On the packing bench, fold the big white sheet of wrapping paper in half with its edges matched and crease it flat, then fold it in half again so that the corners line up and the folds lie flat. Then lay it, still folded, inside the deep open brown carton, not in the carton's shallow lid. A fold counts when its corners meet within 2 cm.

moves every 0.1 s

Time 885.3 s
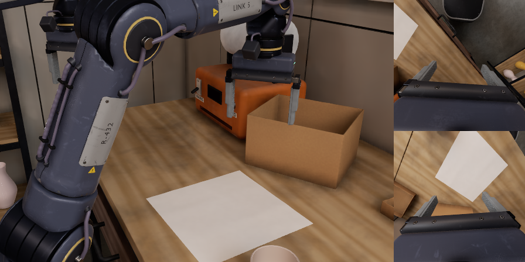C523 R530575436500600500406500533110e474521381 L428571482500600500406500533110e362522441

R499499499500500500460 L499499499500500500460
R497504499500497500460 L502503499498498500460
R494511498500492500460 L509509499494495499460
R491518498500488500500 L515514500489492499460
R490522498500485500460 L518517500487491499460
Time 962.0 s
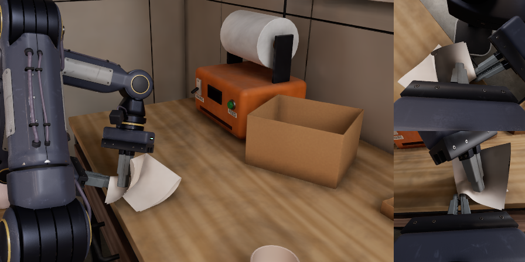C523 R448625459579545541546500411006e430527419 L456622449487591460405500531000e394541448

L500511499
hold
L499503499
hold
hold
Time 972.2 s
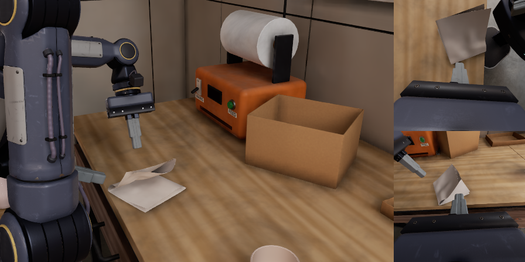C523 R450606432579546541546500411000e445515390 L461608475516591461408500462000e388541454

L495490502
L498496500
hold
hold
R502497501501503504540 L498503497497496497540
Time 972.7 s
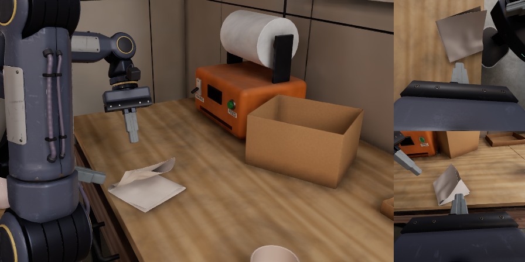C523 R450606432579546541546500411000e445515390 L460606475516591461408500462000e387540454

R504495503502507508540 L496506495493493495540
R506493505502511511540 L494508493490490493540
R506493506502512513540 L494509492488489492540
R507492506502513514540 L493511492487489491540
R507492506502513513540 L493511492487489491540
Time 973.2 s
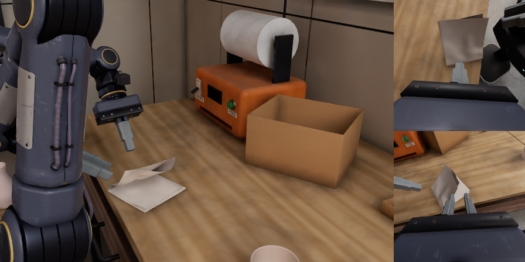C523 R454603435575560528528510404030e455515383 L458610472534579450415502447000e378538458

R507492506502513513540 L493511493488489491540
R507492506502512514540 L494510492488488491540
R507493506502513514527 L494511492487488490540
R507494507502513513500 L494512491488489491540
R506495508502513513500 L497516492490491493500
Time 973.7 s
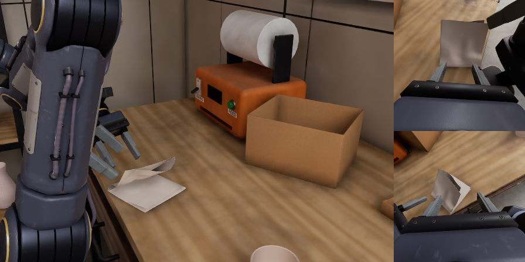C523 R458600439563576514502516401086e462517376 L455617468557560444429502430069e367539465

R506496509502512513500 L501518491493494495500
R506498510502512514500 L503518491496497497500
R506499511502512514500 L504515493
R505501512502513513500 L503508496
R505503514502513513500 L501503498500500500500
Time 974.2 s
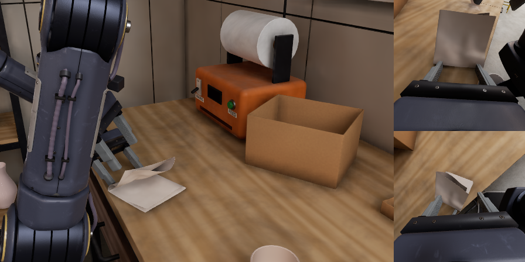C523 R461599444544590504475516405086e464517376 L457625465563553443433500426080e367543469

R505504515502513513500 L499499500
R505504515503513513500
R504505515503512513500
R504506515502512514500
R504508515502513514500
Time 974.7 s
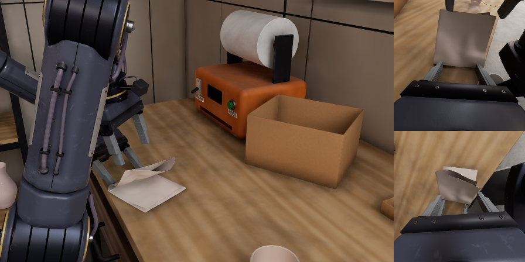C523 R463602453522598499451510414086e464517380 L456625465563553443433500426080e367543469

R504511514502513513500
R502518510502511512500
R502526506502510511500
R503530500502507508500
R504528496501504504500
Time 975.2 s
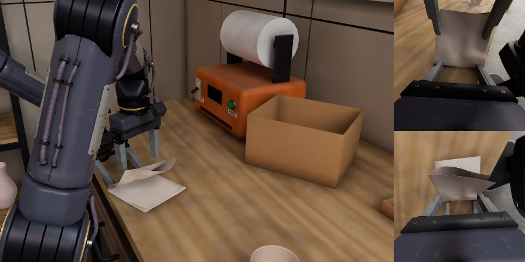C523 R466613457501600500434501425086e466518387 L457625465563553443433500426080e367543469

R505525494
R505521494
R504518495
R502515496
R501513497
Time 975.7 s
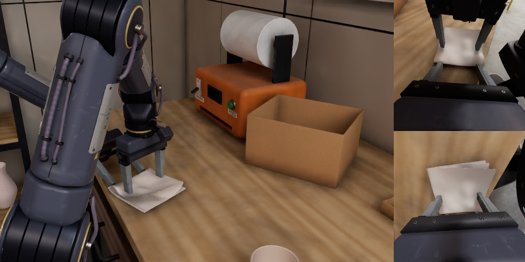C523 R468624455500600500433500426086e467519391 L457625465563553443433500426080e367543469

R501511498
hold
R499502499
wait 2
L500499499
R498501500 L501498498
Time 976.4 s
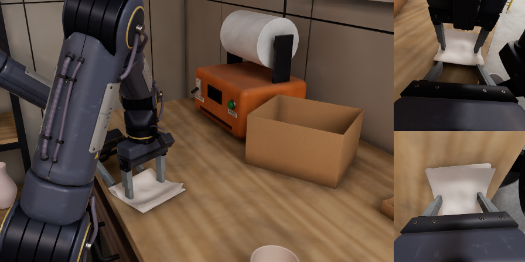C523 R468627455500600500433500426086e467520393 L457625465563553443433500426080e367543469

R497501501 L501498497
R496501502 L501498497
R495501503e495500506 L501499498
R494501503
R494501504
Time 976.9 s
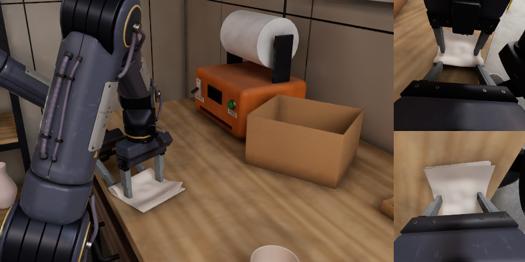C523 R467627456500600500433500426086e465520394 L457624464563553443433500426080e367543469

R495501503
R496501503 L501500498
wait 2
R497501501
hold
R497501502
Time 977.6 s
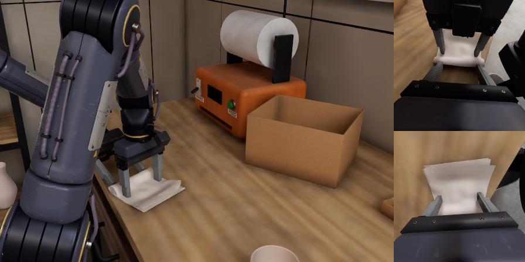C523 R466627457501600500433500426086e465520395 L457624465563553443433500426081e367543469

R496501503
R495501503
R494501504
R494501504
R494501504
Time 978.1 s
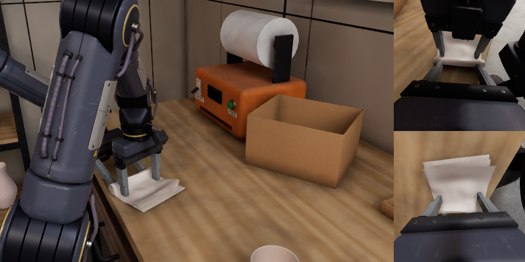C523 R465627458501600500433500426086e465520396 L457624465563553443433500426080e367543469

R495501504
hold
hold
hold
R499496499
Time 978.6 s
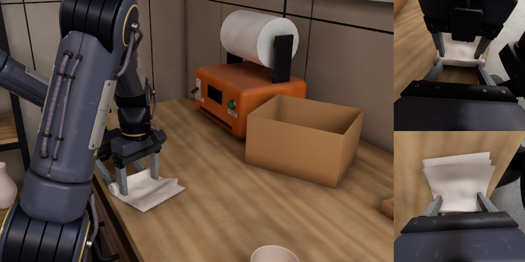C523 R464626458501600500433500426086e464520396 L457624465563553443433500426080e367543469

R501491498
R503484495
R505478493
R504473494
R502471497
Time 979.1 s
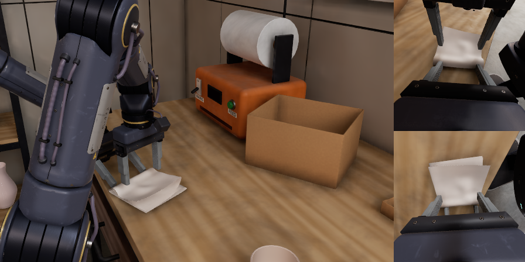C523 R466617456500600500433500426086e465519389 L458624464563553443433500426080e367543469

R500473499
R499479499
R499489499
hold
hold
hold
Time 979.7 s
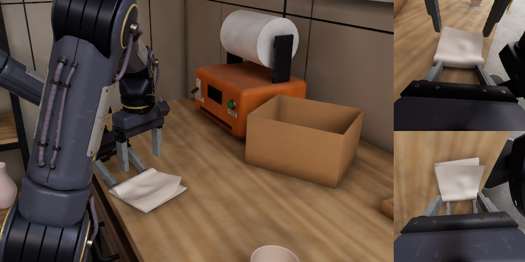C523 R467610456500600500433500426086e466518385 L457624464563553443433500426080e367543469

R505510494 L495490503
R511520488 L490482507
R511524487 L488478510
R508523491 L487480510
R504521495 L486484510500499500500
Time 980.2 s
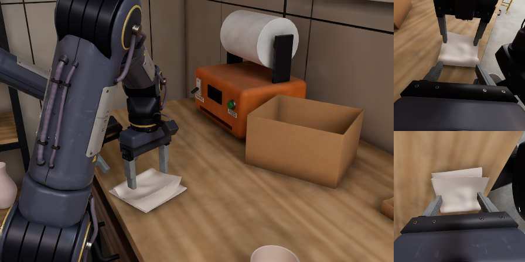C523 R471620452500600500433500426086e467519386 L453616468563553443433500426080e363539467

R502520497 L484486510500498500500
R501517498 L483488506500495500500
R500514498 L483491502500492500500
R500509498 L483494498500490500500e482485486
R499504499500499500500 L485496496500489500500
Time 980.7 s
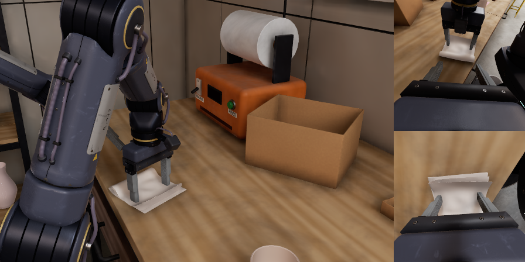C523 R472627452500600500433500426086e467519390 L444611470570553452443500418080e354533462

R497502499500495500500 L486497494500489500500
R494502499500491500500 L486498495500489500500
R493502498500488500500 L486498494500489500500
R492502498500486500500 L487498494500489500500
R492502498500486500500 L488498493500489500500
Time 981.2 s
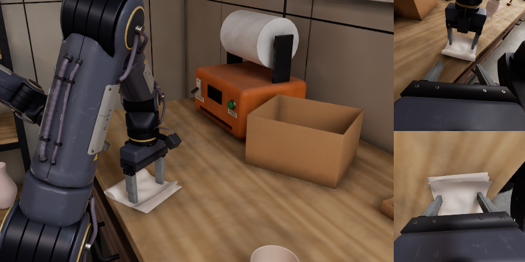C523 R469627452500600500448500415086e467519390 L438611468578553467461500408080e345527455

R492502498500486500500 L488498493500489500500
R492502498500486500500 L489498492500489500500
R492502498500486500500 L490498492500489500500
R492502498500487500500 L492499491500489500500
R492502498500487500500 L493499491500489500500
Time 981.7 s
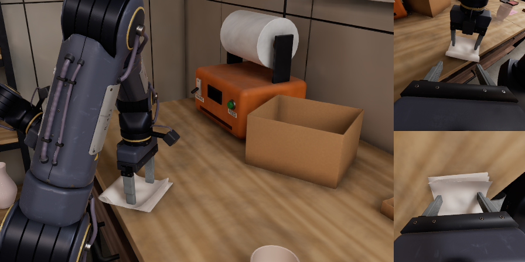C523 R466627451500600500469500405086e467519390 L433610464583553483480500402080e337523447

R492502498500486500500 L494500490500489500500
R492502498500486500500 L495500489500489500500
R492502498500487500500 L497500488500489500500
R492502498500486500500 L498500487501489500500
R492502499500486500500 L499501486501489500500
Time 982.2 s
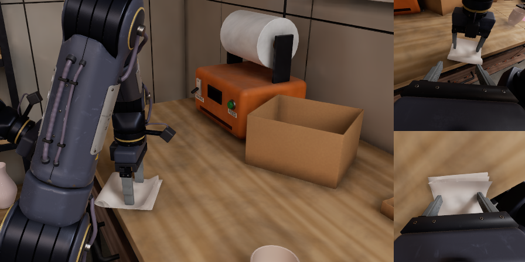C523 R462627451500600500493500400086e467520390 L431610458585553500500500400080e333521441

R493502499500486500500 L500501485500489500500
R493502498500486501500 L501502485499489500500
R492502498500486501500 L502502484500489500500
R492502498500487500500 L503501484500489500500
R492502499500487500500 L502502485500489500500
